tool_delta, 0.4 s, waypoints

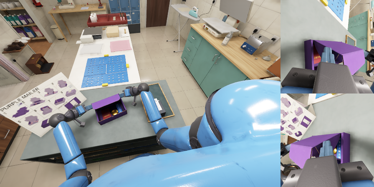R -158 661 477, -77 61 18, 60 62 50, 0. L -366 660 378, 36 61 71, 77 -62 14, 0. Base. Camera 819, -1 80 60, 100 1 0

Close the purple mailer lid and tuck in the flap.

R459510509506522481500 L459489509493522519501
